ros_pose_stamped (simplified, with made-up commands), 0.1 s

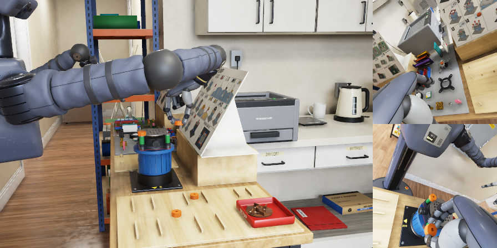R 511 -180 229, -2 3 -100, -68 73 4, 18, tips 15 27 124, 23 60 125, 6 60 126, -10 43 56, -22 42 51. L 471 305 240, 0 0 -100, -100 0 0, 96, tips 15 12 123, 21 -106 124, 4 -106 125, -13 -107 122, -28 -104 102. Base. Camera -62 -1149 446, 52 83 -20, 85 -53 -1
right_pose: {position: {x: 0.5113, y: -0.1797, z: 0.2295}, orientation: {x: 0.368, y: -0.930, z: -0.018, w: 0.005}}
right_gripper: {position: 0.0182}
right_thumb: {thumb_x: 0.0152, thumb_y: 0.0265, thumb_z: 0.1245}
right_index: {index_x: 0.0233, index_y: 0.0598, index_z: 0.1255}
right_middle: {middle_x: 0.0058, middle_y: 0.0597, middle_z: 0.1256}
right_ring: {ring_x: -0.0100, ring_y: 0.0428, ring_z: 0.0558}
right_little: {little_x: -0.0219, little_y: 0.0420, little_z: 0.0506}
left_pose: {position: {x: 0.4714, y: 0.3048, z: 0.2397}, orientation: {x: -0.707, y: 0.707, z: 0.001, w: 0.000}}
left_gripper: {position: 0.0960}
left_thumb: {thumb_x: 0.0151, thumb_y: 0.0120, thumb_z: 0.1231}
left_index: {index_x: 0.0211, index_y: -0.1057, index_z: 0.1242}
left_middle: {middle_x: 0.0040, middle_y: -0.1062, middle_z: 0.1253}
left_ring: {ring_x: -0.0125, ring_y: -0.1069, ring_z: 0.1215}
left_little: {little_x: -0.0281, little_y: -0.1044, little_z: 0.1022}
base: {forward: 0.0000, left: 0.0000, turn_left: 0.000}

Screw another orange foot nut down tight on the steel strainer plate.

right_pose: {position: {x: 0.5161, y: -0.1376, z: 0.2303}, orientation: {x: 0.549, y: -0.835, z: -0.017, w: 0.009}}
right_gripper: {position: 0.0038}
right_thumb: {thumb_x: 0.0154, thumb_y: 0.0391, thumb_z: 0.1216}
right_index: {index_x: 0.0224, index_y: 0.0548, index_z: 0.1240}
right_middle: {middle_x: 0.0062, middle_y: 0.0528, middle_z: 0.1224}
right_ring: {ring_x: -0.0102, ring_y: 0.0430, ring_z: 0.0558}
right_little: {little_x: -0.0215, little_y: 0.0420, little_z: 0.0505}
left_pose: {position: {x: 0.4717, y: 0.3049, z: 0.2400}, orientation: {x: -0.707, y: 0.707, z: 0.000, w: 0.000}}
base: {forward: 0.0000, left: 0.0001, turn_left: 0.000}
